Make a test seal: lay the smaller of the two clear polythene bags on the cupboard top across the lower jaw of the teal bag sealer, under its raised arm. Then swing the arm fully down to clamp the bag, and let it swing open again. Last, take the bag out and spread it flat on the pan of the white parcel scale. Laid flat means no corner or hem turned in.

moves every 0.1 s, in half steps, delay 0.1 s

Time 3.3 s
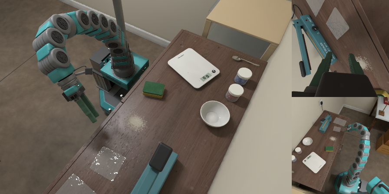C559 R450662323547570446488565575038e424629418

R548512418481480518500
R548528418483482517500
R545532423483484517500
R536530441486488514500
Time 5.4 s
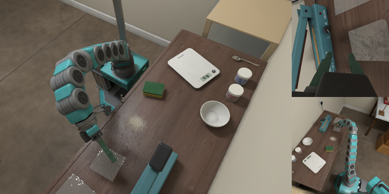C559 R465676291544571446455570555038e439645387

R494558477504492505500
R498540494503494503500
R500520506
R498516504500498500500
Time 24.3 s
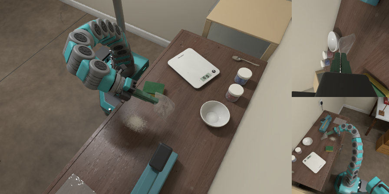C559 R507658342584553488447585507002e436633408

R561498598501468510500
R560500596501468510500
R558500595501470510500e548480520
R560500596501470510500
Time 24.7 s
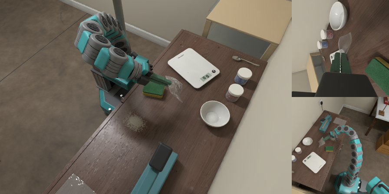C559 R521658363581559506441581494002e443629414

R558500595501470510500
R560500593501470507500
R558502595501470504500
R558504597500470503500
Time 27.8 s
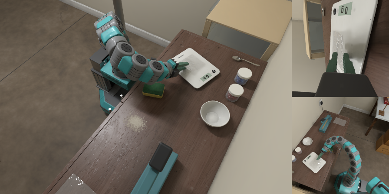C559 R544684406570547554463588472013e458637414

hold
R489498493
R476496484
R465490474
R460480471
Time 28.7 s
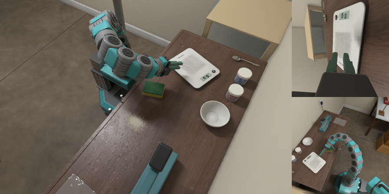C559 R535673399574551545457586474013e451633416

R488434492497524505540
R491448495497520505540
R495472497497510503540
R497492500500502500540
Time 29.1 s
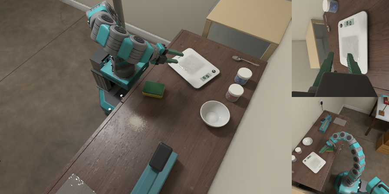C559 R533660397577556531449583479035e448626427

R500500500500500500540
R501500502500500500500
hold
hold
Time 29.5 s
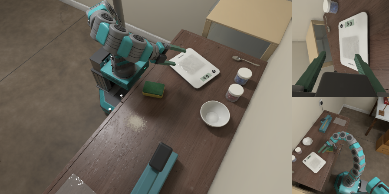C559 R533660397577556531449583479071e448625428

hold
hold
hold
hold
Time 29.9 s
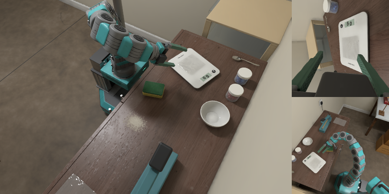C559 R533660397577555531449583479080e448625428

hold
hold
hold
hold
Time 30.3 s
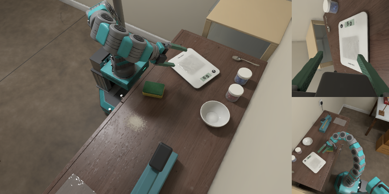C559 R533660397577555531449583479080e448625428

done
